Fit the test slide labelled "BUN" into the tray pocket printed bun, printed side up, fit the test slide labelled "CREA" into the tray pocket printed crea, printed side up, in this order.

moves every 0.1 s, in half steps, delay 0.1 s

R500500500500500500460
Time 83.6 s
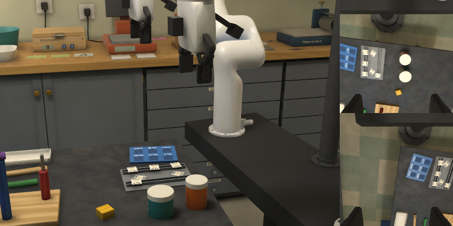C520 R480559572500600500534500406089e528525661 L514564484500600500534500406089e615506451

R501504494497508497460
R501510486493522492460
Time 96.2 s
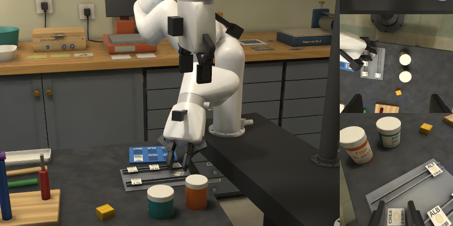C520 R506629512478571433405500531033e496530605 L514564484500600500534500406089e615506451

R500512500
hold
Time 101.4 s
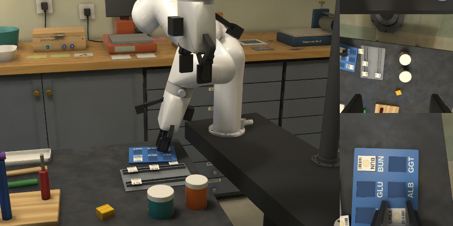C520 R496630547472596499489498599027e498528605 L514564484500600500534500406089e616506451

R500500500498500500509
hold
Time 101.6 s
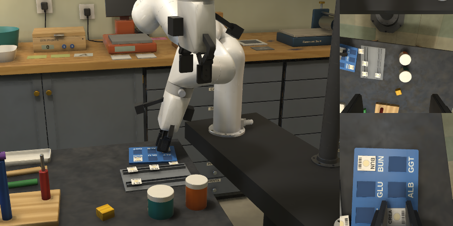C520 R496630547472596498489498599032e498528605 L514564484500600500534500406089e616506451

hold
hold
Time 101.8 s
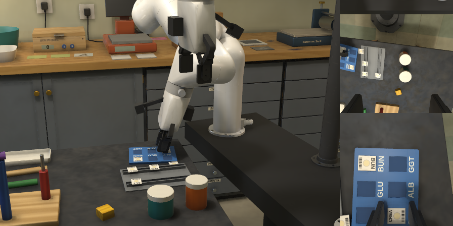C520 R496630547472596498489499599036e498528605 L514564484500600500534500406089e615506451

hold
R500498500500500500496
R500494498500498502500
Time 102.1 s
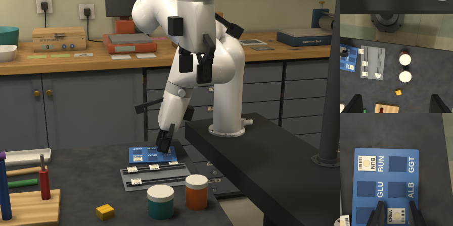C520 R496630547472596498489499599034e498528605 L514564484500600500534500406089e615506451

R501488496497486503500
R501486494492472507500
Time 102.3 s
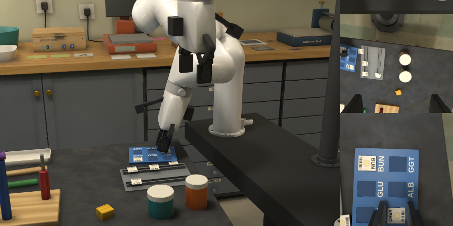C520 R496629547472596498487499599032e498527606 L514564484500600500534500406089e615506451

R502486490488462508500e503492542
R505484485488460508500
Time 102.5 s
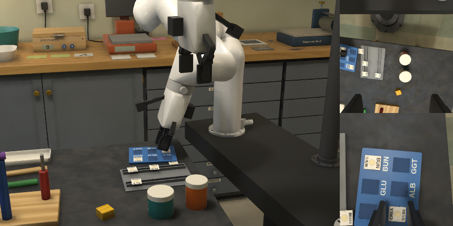C520 R496628547470595492476501597032e499526610 L514564484500600500534500406089e616506451

R506486481489460506500
R507488479489460506500
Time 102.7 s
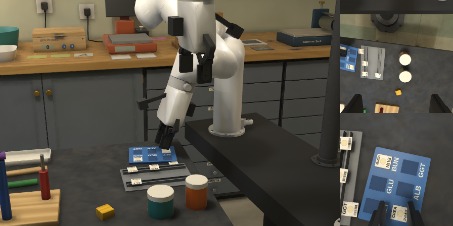C520 R496626545469594484463504593032e499526614 L514564484500600500534500406089e616506451

R506490481488462508500
R509490479488462508500e494508538
